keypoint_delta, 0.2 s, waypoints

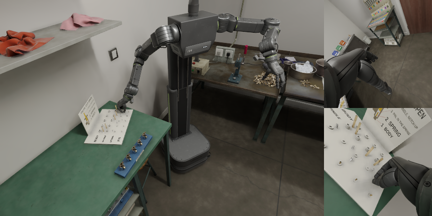R -347 855 1017, 0 100 0, -100 0 -10, 0, tips 13 32 105, 13 47 105, 5 37 61, -8 34 54, -18 33 49. L 578 564 862, 0 100 0, -44 0 90, 81, tips 13 10 103, 18 -89 104, 3 -90 105, -11 -90 102, -24 -88 86. Base. Camera 880, -4 64 77, 100 6 0

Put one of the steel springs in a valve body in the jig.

R500497500t500502499i500498499m500500499r500500500l500500500 L500500500 B500500500
